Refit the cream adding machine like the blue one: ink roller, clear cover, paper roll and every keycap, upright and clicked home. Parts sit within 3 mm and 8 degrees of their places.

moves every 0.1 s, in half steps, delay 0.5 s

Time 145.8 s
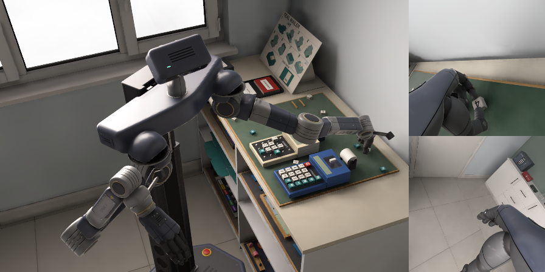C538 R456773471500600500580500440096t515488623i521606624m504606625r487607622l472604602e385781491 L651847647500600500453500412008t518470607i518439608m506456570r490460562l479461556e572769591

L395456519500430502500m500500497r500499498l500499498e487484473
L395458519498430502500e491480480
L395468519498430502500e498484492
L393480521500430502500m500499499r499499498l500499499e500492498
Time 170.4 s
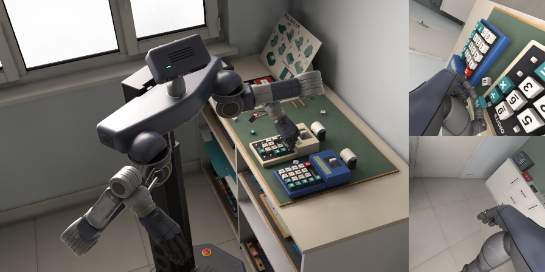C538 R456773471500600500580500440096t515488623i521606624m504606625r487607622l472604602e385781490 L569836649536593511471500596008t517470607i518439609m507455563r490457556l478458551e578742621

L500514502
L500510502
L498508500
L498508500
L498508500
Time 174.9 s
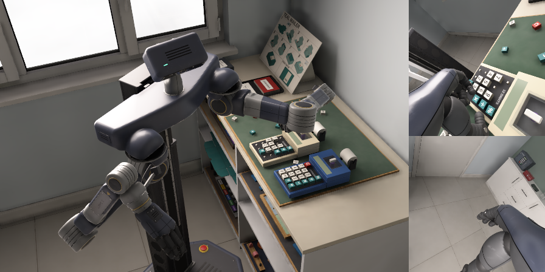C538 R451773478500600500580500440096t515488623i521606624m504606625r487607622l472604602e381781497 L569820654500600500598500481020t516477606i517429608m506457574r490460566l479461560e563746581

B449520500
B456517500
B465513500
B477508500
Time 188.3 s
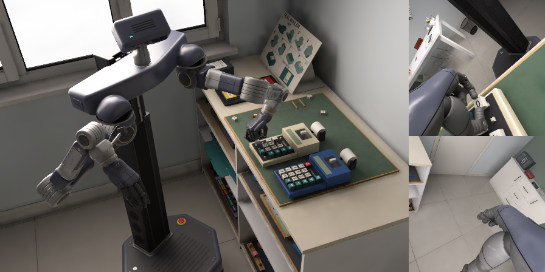C538 R422773524500600500580500440096t515488623i521606624m504606625r487607622l472604602e351781544 L534837660507598480595500532008t518470607i518439609m506455562r490457556l478458551e528744621

L498508502
L500506502
L500506502
L500506502
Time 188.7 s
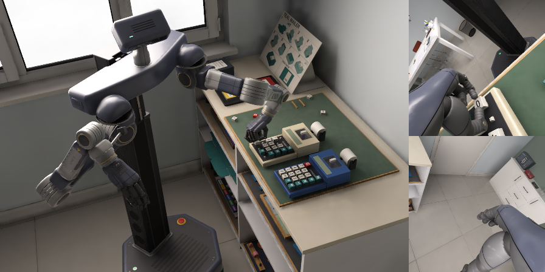C538 R422773524500600500580500440096t515488623i521606624m504606625r487607622l472604602e351781544 L534838660506598479596500529008t518470607i518439609m506455562r490457556l478458551e528745621

hold
hold
Lt499494497i501508496
L498498502t500498499i501503499
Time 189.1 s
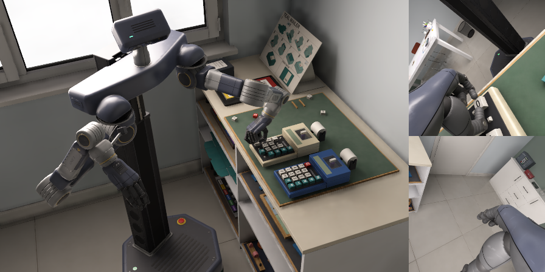C538 R422773524500600500580500440096t515488623i521606624m504606625r487607622l472604602e351781544 L533840659506598479596500527008t518470607i518439609m506455562r490457556l478458551e528746620

L498494502t500501500i500499500
L498490502t500502500i500498500e500490500
L498488506500502500500t500504501i499496500e500486500
L495488514502506500500t499508500i499491500m500501503r500502502l500501502
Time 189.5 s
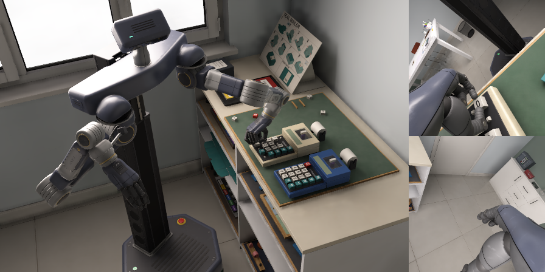C538 R422773524500600500580500440096t515488623i521606624m504606625r487607622l472604602e351781544 L533841659506598479596500527008t518470607i518439609m506455562r490457556l478458551e528747620

L487484535504516502500t499506499i499492499m500502507r500503504l501502503
L480482555506526502500t499503499m500501509r500502507l501502506
L471488577508534500500m500501507r500500505l500501503e502514502
L466496592508542500500m500500505r500500503l500500502e504522506
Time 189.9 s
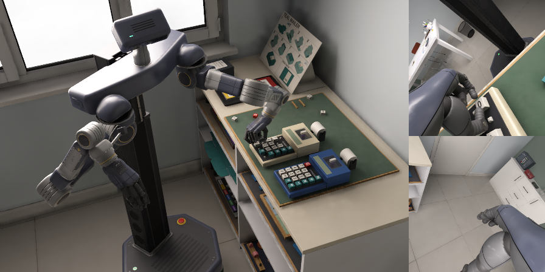C538 R422773524500600500580500440096t515488623i521606624m504606625r487607622l472604602e352781544 L533839660506598479596500527010t518471607i518437609m506455562r490457556l478458551e528746620

L462500600510546500500r500500502l500500502e504526504
L462500602512546499500m500499502r500500502e502528502
L462500602512546499500r500500502e502532504
L460504600512546497500r500500502l501500502e502534506
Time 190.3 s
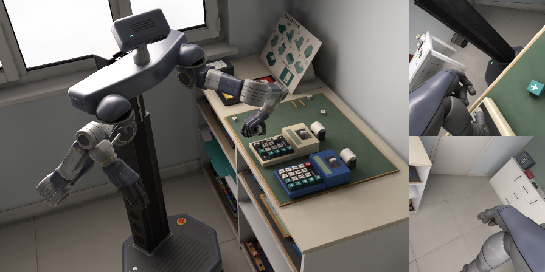C538 R422773524500600500580500440096t515488623i521606624m504606625r487607622l472604602e352781544 L530836668503598482599500513020t517478607i517429608m506457570r490459561l479460555e527746620

L462514600510546496500e507536512
L464528598510546496500r500501501e511540520
L468538585510540496500e513538525
L473538567508530496500
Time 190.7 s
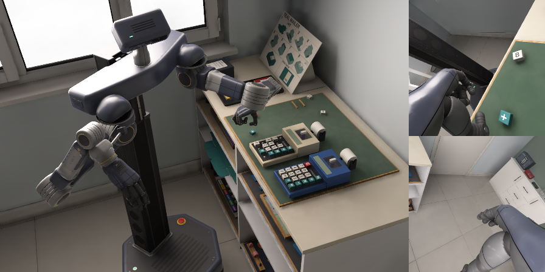C538 R422773524500600500580500440096t515488623i521606624m504606625r487607622l472604602e351781544 L523836687499599488599499483019t517477607i517429608m506457574r490459564l478460558e529751621

L482528541504518498500
L491518520502510498500
L498508508
hold
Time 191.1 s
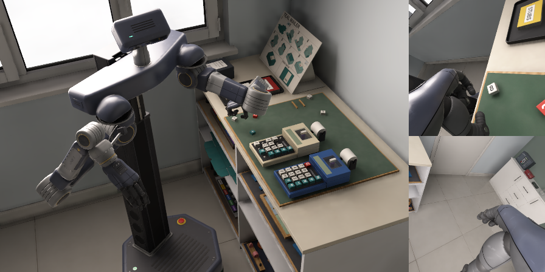C538 R422773524500600500580500440096t515488623i521606624m504606625r487607622l472604602e351781544 L514840711498600497585500447020t517477607i517429608m506456574r490460566l479461559e531759625

hold
hold
hold
L500502502
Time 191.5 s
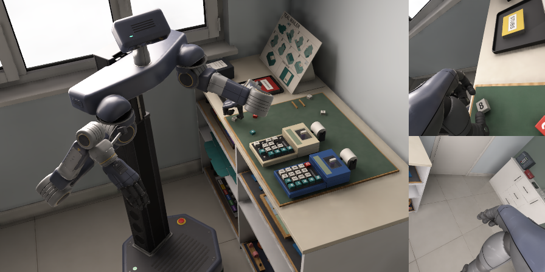C538 R422773524500600500580500440096t515488623i521606624m504606625r487607622l472604602e351781544 L511845719500600499578499437020t517477607i517429608m506456574r490460566l479460559e533764629

hold
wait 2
L498510500t500495500i500505500
L498518498
L500516500i500505500
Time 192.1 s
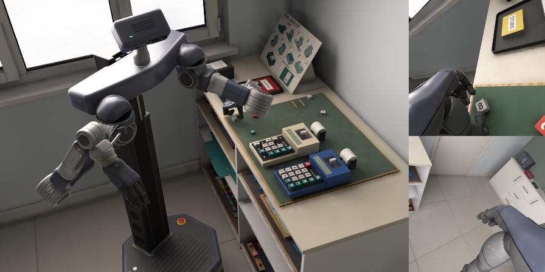C538 R422773524500600500580500440096t515488623i521606624m504606625r487607622l472604602e351781544 L511845719500600499578499437020t517477607i517429608m506456574r490460566l479460559e533764629

L500510502i500505500
L498506502t500499500i500505500
Lt501498500i501505500
Lt501497500i501505500
Lt500496500i500503500
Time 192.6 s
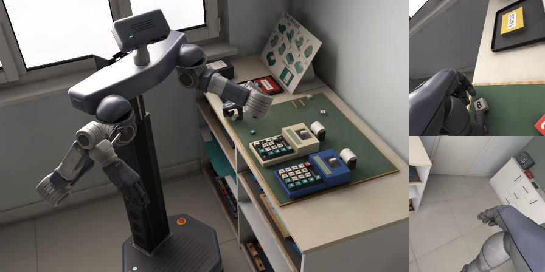C538 R422773524500600500580500440096t515488623i521606624m504606625r487607622l472604602e351781544 L511847718500600499578499437015t517474607i517432608m506456574r490460566l479460559e532765629

Lt500499498i500503498
Lt500496497i501505497m500500497r500500497l500500498
L500494502t501493496i502508495
L500486500500502500500m500500497r500500497l501500497
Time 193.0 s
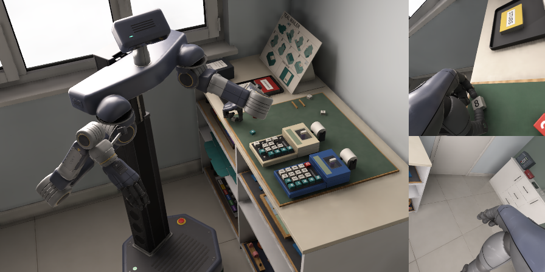C538 R422773524500600500580500440096t515488623i521606624m504606625r487607622l472604602e351781544 L511849718500600499578500437009t517471607i518438608m506456574r490460566l479460559e532767630

L506472492500510500500t500492497i501510496m500500497r500500497e493476480
L513460481500520500500t500492496m500500497r500500497l501499498e485464467
L528454465500540500500m500500497r500500497l500500498e463456440
L540452448500556500500e440452419
L549452436500568498500i502510495m500500497r500499497l500500498e424446415
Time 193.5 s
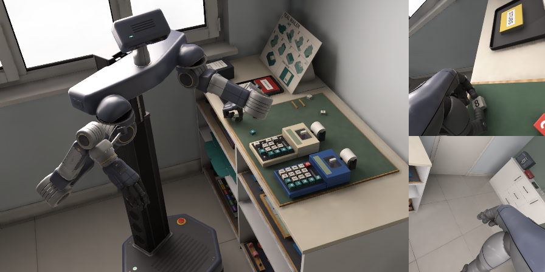C538 R422773524500600500580500440096t515488623i521606624m504606625r487607622l472604602e351781544 L511848719500600499578499437008t518470606i518438608m506456572r490460564l479460558e532766630

L553456432500574498500e417442424
L555466430500578500500e419440439
L557480429500578500500i502510494m500500497r500499498l500499498e430442457
L557492429500578500500e445442472
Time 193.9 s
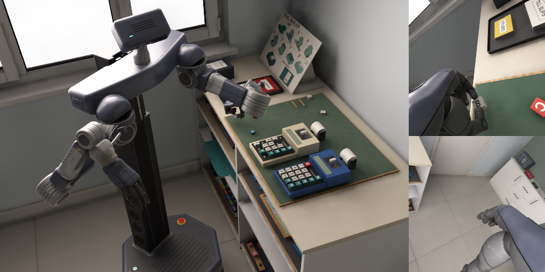C538 R422773524500600500580500440096t515488623i521606624m504606625r487607622l472604602e352781544 L514842716500600499570499429008t518470607i518439609m506456569r490460561l479460556e528759622

L557498431500578500500e451464478
L555500432500578500500t499492496m500499499r499499499l500499499e439514471
L555502430500578498500e422564463
Re500500500 L557502429500580498500e423592469
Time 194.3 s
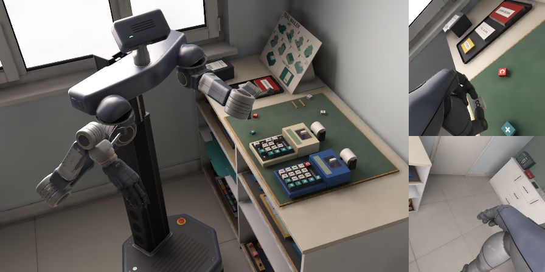C538 R422773524500600500580500440096t515488623i521606624m504606625r487607622l472604602e351781544 L526831699500600499517499402007t518470607i518438609m506456566r490459558l479460553e511747605

L559504429500580500500
L555512434498574500500
L548522442498566500500
L534528458498548498500
